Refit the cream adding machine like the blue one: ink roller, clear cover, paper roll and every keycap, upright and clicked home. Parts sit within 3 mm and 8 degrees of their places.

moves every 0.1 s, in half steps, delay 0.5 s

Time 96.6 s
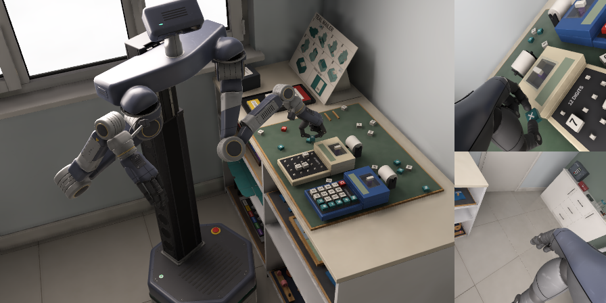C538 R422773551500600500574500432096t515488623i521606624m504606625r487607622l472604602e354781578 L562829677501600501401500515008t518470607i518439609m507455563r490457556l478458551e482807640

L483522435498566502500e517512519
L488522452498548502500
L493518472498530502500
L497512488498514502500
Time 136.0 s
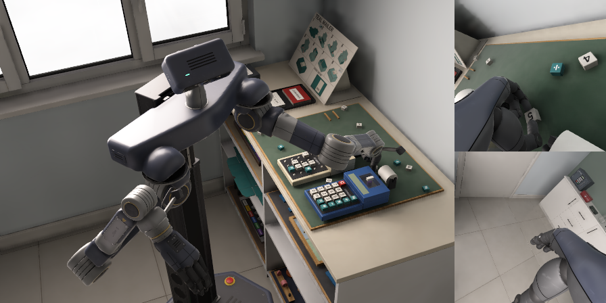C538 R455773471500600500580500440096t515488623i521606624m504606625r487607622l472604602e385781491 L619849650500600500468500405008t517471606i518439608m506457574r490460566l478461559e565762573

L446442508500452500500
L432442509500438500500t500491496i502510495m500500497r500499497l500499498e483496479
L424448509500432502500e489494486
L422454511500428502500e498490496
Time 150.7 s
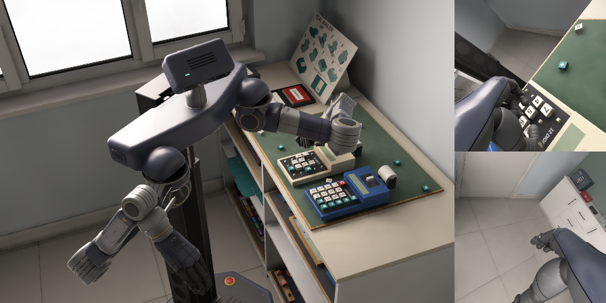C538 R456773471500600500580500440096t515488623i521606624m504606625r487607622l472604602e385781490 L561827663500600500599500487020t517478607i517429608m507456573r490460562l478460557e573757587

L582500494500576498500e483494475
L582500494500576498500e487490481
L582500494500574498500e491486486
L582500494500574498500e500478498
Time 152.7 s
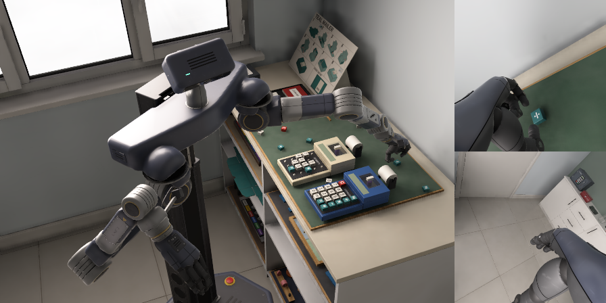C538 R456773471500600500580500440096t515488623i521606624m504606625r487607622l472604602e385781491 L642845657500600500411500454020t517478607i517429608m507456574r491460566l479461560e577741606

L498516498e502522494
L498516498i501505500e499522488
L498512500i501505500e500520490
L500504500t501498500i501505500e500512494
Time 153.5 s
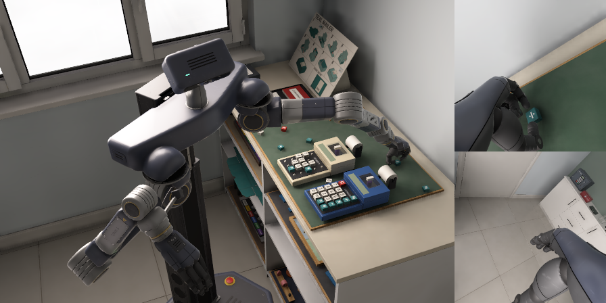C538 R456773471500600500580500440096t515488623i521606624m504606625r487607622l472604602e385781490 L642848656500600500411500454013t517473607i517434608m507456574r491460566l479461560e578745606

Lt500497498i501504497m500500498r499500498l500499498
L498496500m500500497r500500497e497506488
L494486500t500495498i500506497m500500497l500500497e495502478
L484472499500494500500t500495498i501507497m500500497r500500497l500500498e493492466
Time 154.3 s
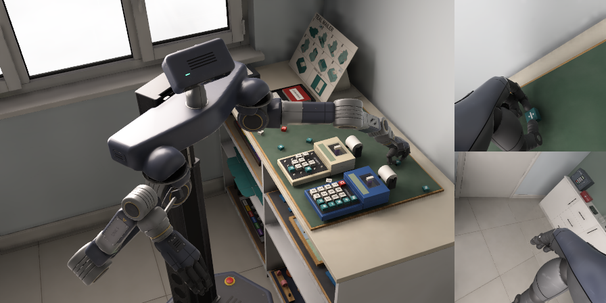C538 R456773471500600500580500440096t515488623i521606624m504606625r487607622l472604602e385781491 L642848656500600500411499454008t518470607i518439608m507456572r490460564l479460558e577749603

L397452490500450500500
L391466491500448500500t500491495i501511494m500500497r499499498l500499498
L391480491500448502500
L391492491500448502500m500499498r500499498l500500498e453514434
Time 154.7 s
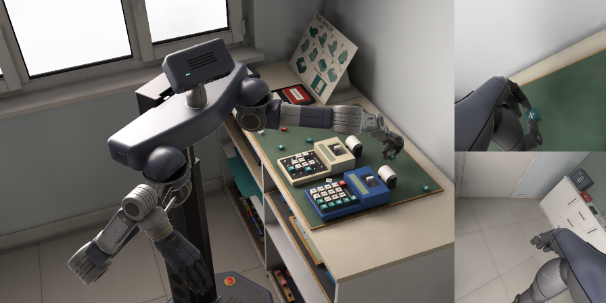C538 R456773471500600500580500440096t515488623i521606624m504606625r487607622l472604602e385781491 L634839655500600500419500442008t518470607i518439609m507456568r490460561l478460555e575746592

L391498491500448502500e453530442
L393500491500446502500m500499498r500499498l500500498e452536444
L393502491500446502500
L393504491500448502500
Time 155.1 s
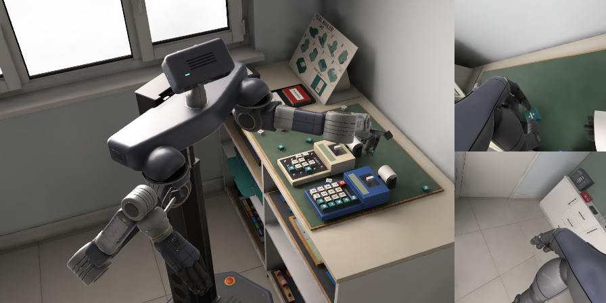C538 R456773471500600500580500440096t515488623i521606624m504606625r487607622l472604602e385781491 L615831653501600500442500419008t518470607i518439609m507456566r490459559l479459554e566740575

L394508493498448502500
L402516492498452502500e471522477
L412524494500458502500e481518489
L436528495500468502500e488520493
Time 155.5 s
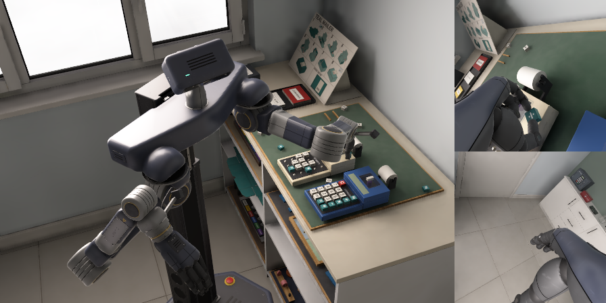C538 R456773471500600500580500440096t515488623i521606624m504606625r487607622l472604602e385781490 L589829650501600500482500402008t518470607i518439609m507455563r490458557l478459551e556745561

L460528498498480502500
L482520501
L494510502
L498504502
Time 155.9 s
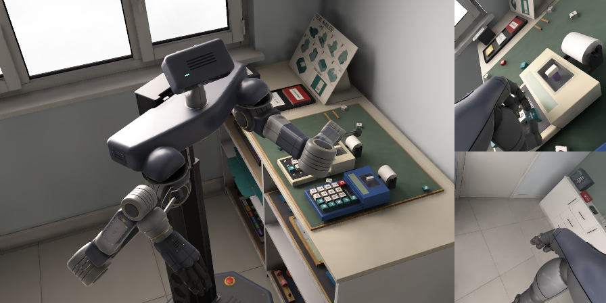C538 R455773470500600500580500440096t515488623i521606624m504606625r487607622l472604602e385781490 L570831648501600500515500401008t518470607i518439609m507455563r490457556l478459551e547751554

L500502502500498500500
hold
hold
L498506502500504500500
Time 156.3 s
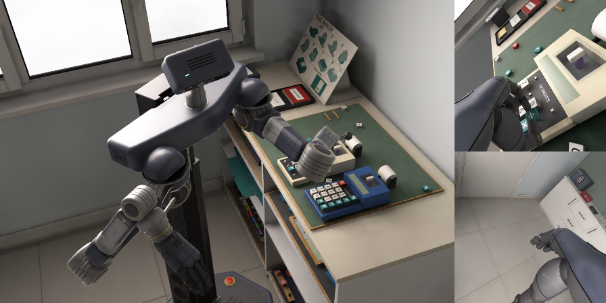C538 R456773471500600500580500440096t515488623i521606624m504606625r487607622l472604602e385781490 L560836647500600500531500405008t518470607i518439609m507455563r490457556l478459551e546754553

L498514504500506500500
L498514504500506500500
L500510504
L500508502
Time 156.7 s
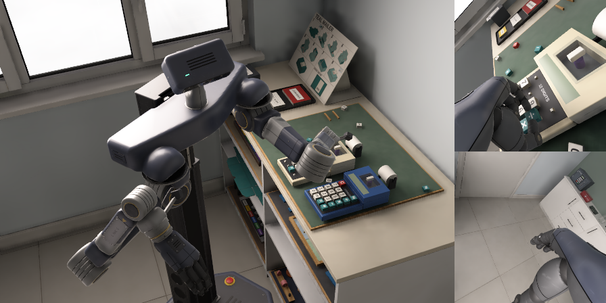C538 R455773471500600500580500440096t515488623i521606624m504606625r487607622l472604602e385781490 L560837647500600500532500405008t518470607i518439609m507455563r490457556l478459551e546755553

L500508502
L500506502
L500506502
hold
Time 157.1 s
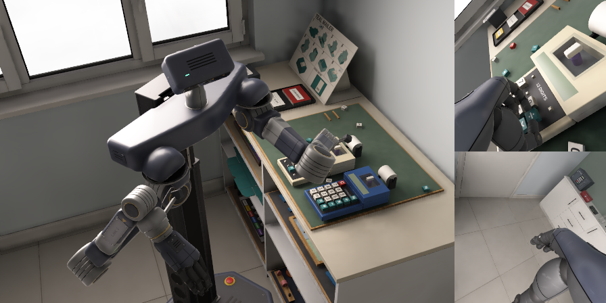C538 R455773471500600500580500440096t515488623i521606624m504606625r487607622l472604602e385781490 L560839647500600500528500404008t518470607i518439609m507455563r490457556l478459551e546756553

L498504502
hold
hold
Lt499492496i501508497
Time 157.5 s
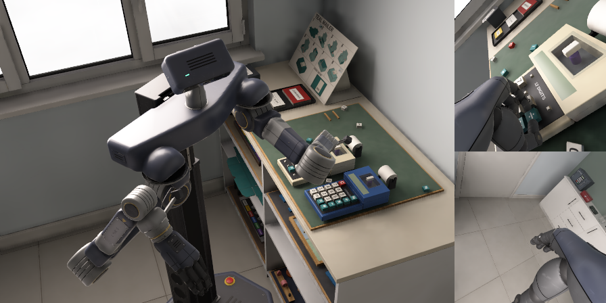C538 R455773470500600500580500440096t515488623i521606624m504606625r487607622l472604602e385781490 L560840647500600500528500404008t518470607i518439608m507455563r490457556l478459551e546757553

L498500502t500497499i501503499
L498496502t500501500i500499500
L500492502t500502500i500498500
L504488502498504500500t500504501i499496500
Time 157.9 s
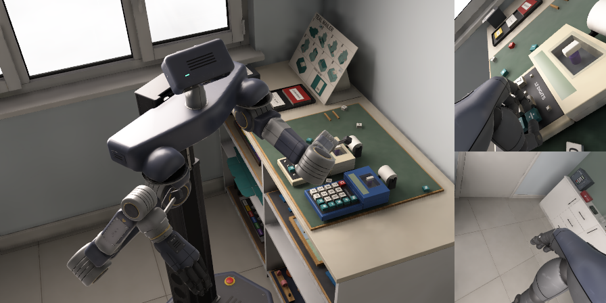C538 R455773470500600500580500440096t515488623i521606624m504606625r487607622l472604602e385781490 L560840647500600501528500404008t519470608i518439608m507455563r490457556l478459551e546758553

L510484500498510502500t499508500i499491500m500501503r500501502l500501502e502482500
L524474495500522502500t499505499m500502507r500501504l500501503e496472496
L542464488500538504500m500502508r500503505l501502506
L559458483500556506500t499500499m500501507r500501506l501500504
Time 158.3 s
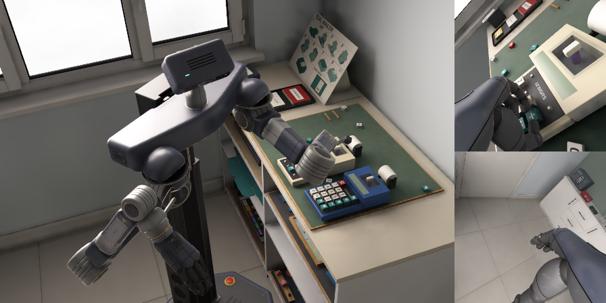C538 R456773471500600500580500440096t515488623i521606624m504606625r487607622l472604602e385781490 L560840647500600500528500404009t519471608i518439608m507455563r490457556l478459551e546757553

L571456481500566508500m500500505r500500504l501500502e496446500
L575462479500570508500r500499503l500500502e506432510
L577468479502572508500r500500502e513426519
L577482479504572508500r500500502e515448519
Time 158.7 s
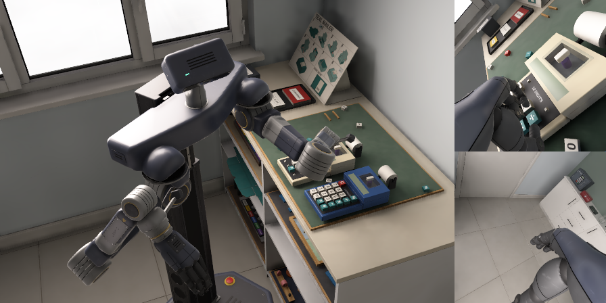C538 R456773471500600500580500440096t515488623i521606624m504606625r487607622l472604602e385781491 L564835646499600500516500401019t518478607i517430608m507457567r490459559l478460553e545753553

L573494479504570506500l500500502e510500508
L573498477506572506500r500500501e500546490
L577500475506574506500
L577500475506574504500
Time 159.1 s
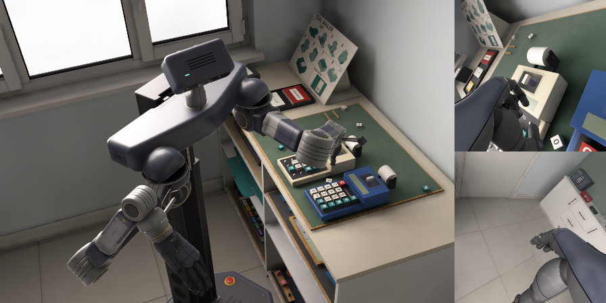C538 R455773470500600500580500440096t515488623i521606624m504606625r487607622l472604602e385781491 L577827642494600501474500403019t517477607i517430608m507457573r490459563l479460556e545741553

L575500477508574502500
L575500477508574502500e523560519
L573502477508574502500e531548529
L573502477508574500500e536540534
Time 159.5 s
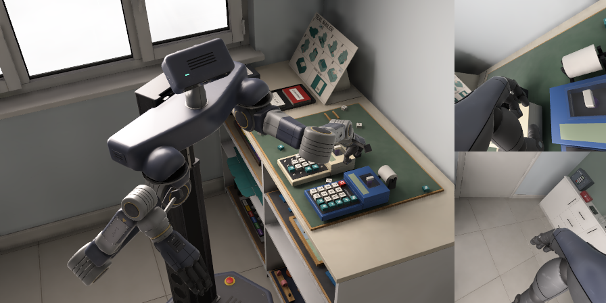C538 R456773471500600500580500440096t515488623i521606624m504606625r487607622l472604602e385781491 L596825636491599511424500435019t517477607i517430608m507457574r490459566l478460559e547740554

L573502477508574500500e540538542
L571504479508574498500e544530550
L571510479508574496500e542528552
L571522479506572496500e547530566
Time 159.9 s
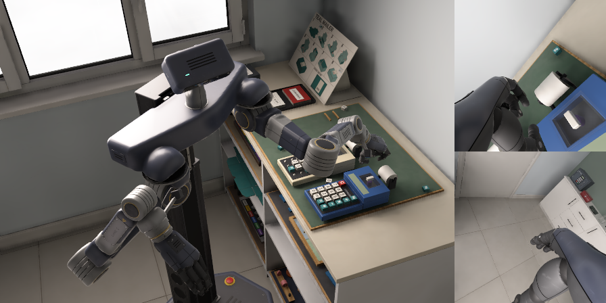C538 R455773471500600500580500440096t515488623i521606624m504606625r487607622l472604602e385781491 L613824631497598520401500485019t517477607i517430608m507457574r490460566l478460559e550752556

L571534479506572496500e545534574
L573542481506574494500e544532584
L571546481504572492500e542530596
L561544485502564492500e536526601
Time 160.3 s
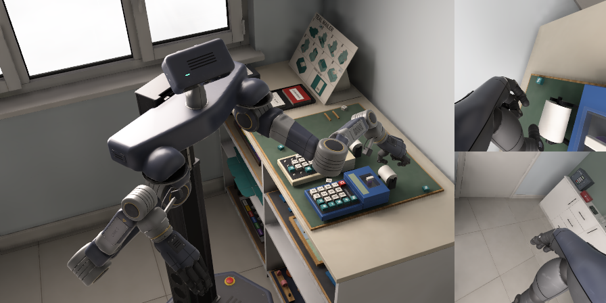C538 R456773471500600500580500440096t515488623i521606624m504606625r487607622l472604602e385781491 L630825626511596524408500539019t517477607i517430608m507457574r490460566l478460559e558760564

L552542488502556494500e528520603
L542540490502544494500
L530538493502530496500
L516530495500518498500
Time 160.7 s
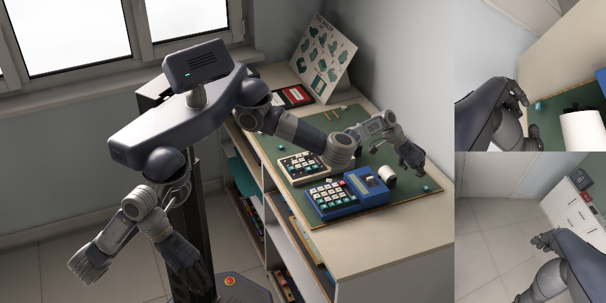C538 R456773471500600500580500440096t515488623i521606624m504606625r487607622l472604602e385781491 L647832620526595519442500582019t517477607i517430608m507457574r490460566l478460559e568766580

L504516500
L498506502500502498500
hold
hold
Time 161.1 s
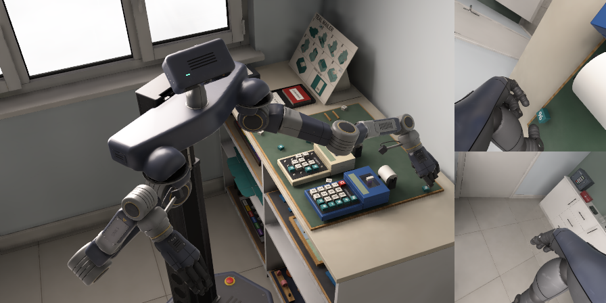C538 R456773471500600500580500440096t515488623i521606624m504606625r487607622l472604602e385781491 L658841617535593509477500597019t517477607i517430608m507457574r490460566l478460559e574771602

hold
L498508500t500495500i500505500
L498516498
L498516500i501506500
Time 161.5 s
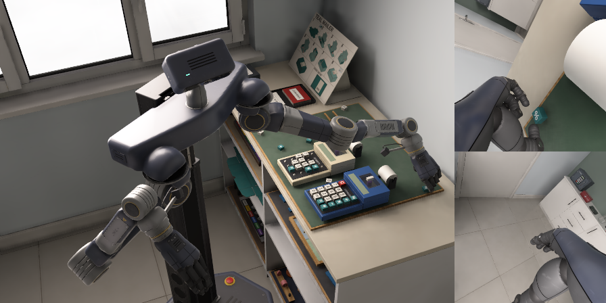C538 R456773471500600500580500440096t515488623i521606624m504606625r487607622l472604602e385781490 L660845617537593507482500598019t517477607i517430608m507457574r490460566l478460559e575773610

L500510500t501497500i501506500
Li501506500
L498500500t500498500i500506500
Lt500501499i500501499
Lt500498498i501503497
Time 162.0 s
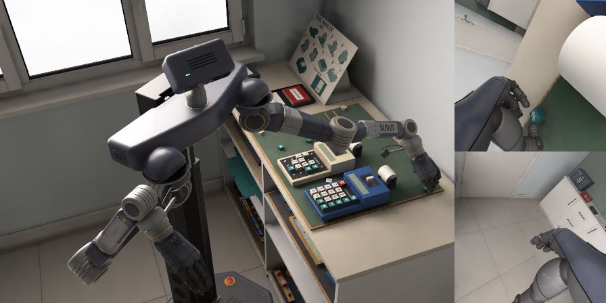C538 R456773471500600500580500440096t515488623i521606624m504606625r487607622l472604602e385781490 L660847617537593507482500598014t517474607i517433608m507457574r490460566l478460559e574774611

Lt500494497i501506496m500500497r500500497l501500498
Lt501492497i502507496
L498494500i501508496m500500497r500500497l501499497
L498486500t501493497i502510496m500500497r500500497
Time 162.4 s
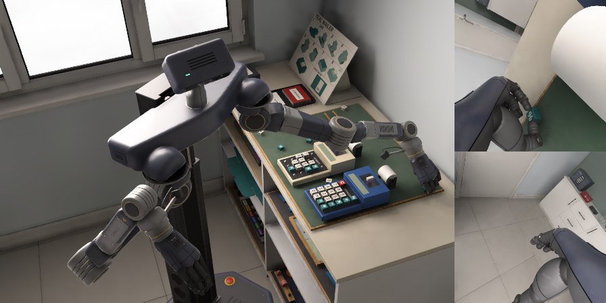C538 R456773471500600500580500440096t515488623i521606624m504606625r487607622l472604602e385781490 L660848616537593506483500598008t517472607i518439609m507457574r490460566l478460559e574775613

L496474500500498500500m500500497l501500498
L492462502500494500500m500500497r500500497l500500498
L482456505500484500500m500500497r500500497l500500498
L470456509500470500500e490480412
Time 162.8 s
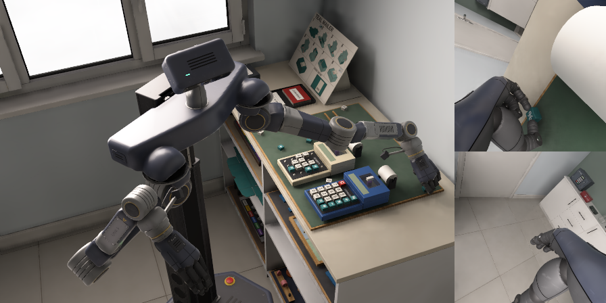C538 R456773471500600500580500440096t515488623i521606624m504606625r487607622l472604602e385781490 L660848616537593507482500598008t518470606i518439608m507457571r490460564l479460558e574775613

L456458512500456500500t499492495m500500497r500499497l500499498e480478397
L447460516500448500500e470482397
L439462519500440500500e462484402
L435460523500434502500m500499499r499499499l500499498e454478404
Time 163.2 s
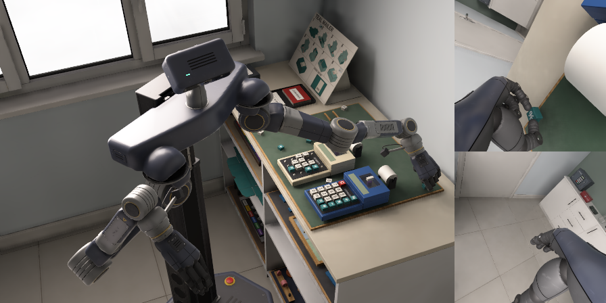C538 R456773471500600500580500440096t515488623i521606624m504606625r487607622l472604602e385781490 L660843617537593507480500598007t519470607i519439608m507457568r490460561l479460555e574773607

L433458525500432502500e450476412
L433456525500430502500e449472422
L435456525500430502500t500493496i501510494m500499499r500499499e447466428
L435458527502430500500e449462440
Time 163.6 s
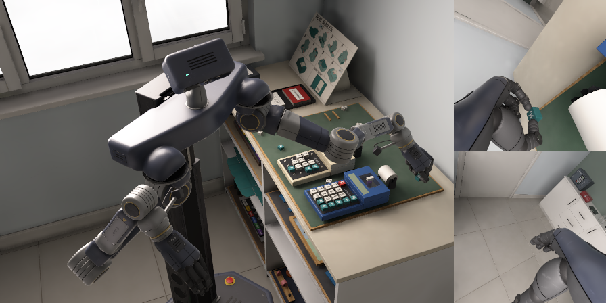C538 R456773471500600500580500440096t515488623i521606624m504606625r487607622l472604602e385781491 L651835619533593517452501588007t518470607i519439609m507457565r490459557l479459553e570769586

L435466529502430502500e452458448
L435476529500430502500e458456460
L437488529500428500500e463460468
L437496529502428502500
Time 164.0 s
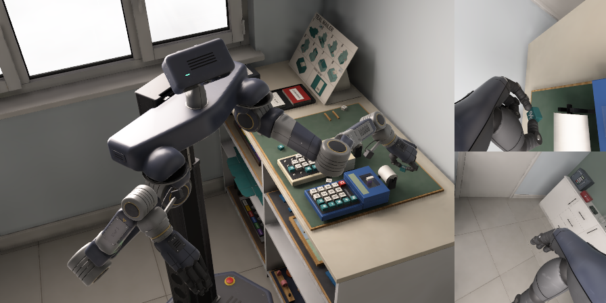C538 R456773471500600500580500440096t515488623i521606624m504606625r487607622l472604602e385781491 L636826624521593531416501554007t518470607i519439609m507456564r490458556l478458551e560764567

L437498529502430502500
L439498529500432500500
L437498531502430500500
L435498531502430502500
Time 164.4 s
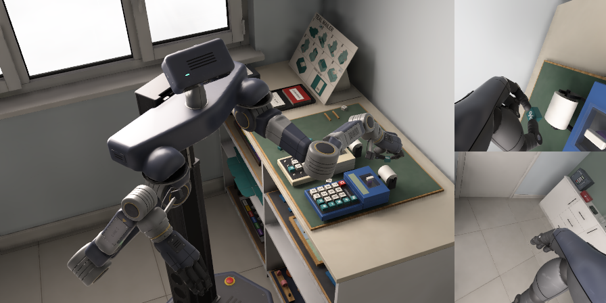C538 R455773471500600500580500440096t515488623i521606624m504606625r487607622l472604602e385781491 L621818629502593536400500505008t518470607i518439609m507455563r490457556l478458551e549755556

L435500531502430502500
L435504533500430500500e509536512
L435514533500430500500e519528517
L435526531500430502500e527526523
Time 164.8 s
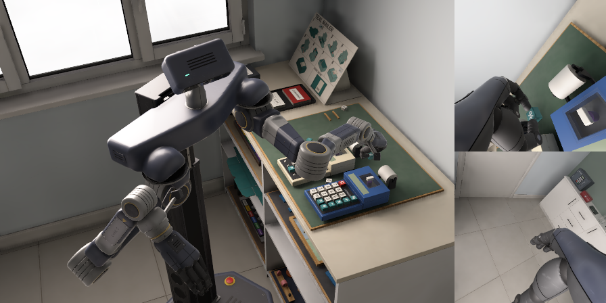C538 R455773471500600500580500440096t515488623i521606624m504606625r487607622l472604602e385781490 L608818634485593533408500460008t518470607i518439609m507455563r490457556l478458551e543752551

L435536531500430502500
L433542531500430500500
L435546529498436500500e536524534
L441546527498442500500e538516536
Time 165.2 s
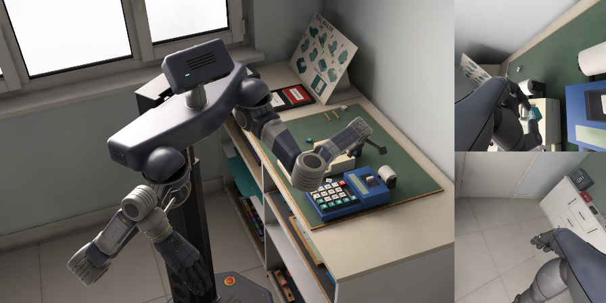C538 R455773470500600500580500440096t515488623i521606624m504606625r487607622l472604602e385781491 L592818640469593520446500416008t518470607i518439609m507455563r490457556l478458551e541762551

L455542520500454500500e529516533
L471536513500470500500
L484526507500484500500
L494514504
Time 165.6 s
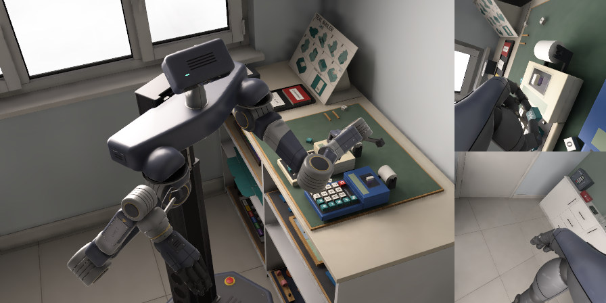C538 R456773471500600500580500440096t515488623i521606624m504606625r487607622l472604602e385781490 L577825645463593502495500400008t518470607i518439609m507455563r490457556l478458551e547769557

L500506502
hold
hold
L498506500500504500500
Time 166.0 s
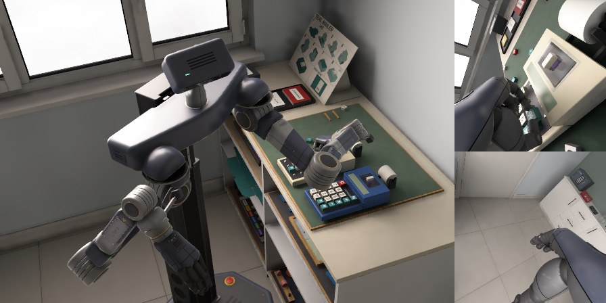C538 R456773471500600500580500440096t515488623i521606624m504606625r487607622l472604602e385781491 L567835649465593489530500405008t518470607i518439609m507455563r490457556l478458551e553772563

L498512500500508500500
L498512500
L498510500498504500500
L500508502
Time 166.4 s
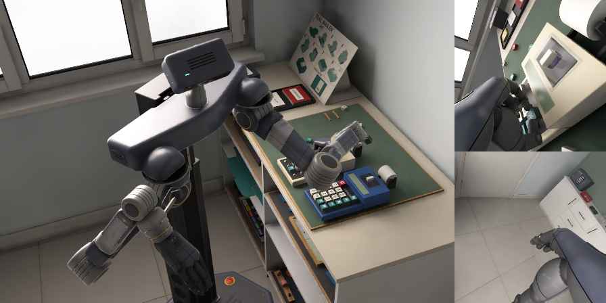C538 R456773471500600500580500440096t515488623i521606624m504606625r487607622l472604602e385781491 L567837649465593488532500405008t518470607i518439609m507455563r490457556l478458551e553773564

L500508502
L500506502
L498506502t498493496
hold
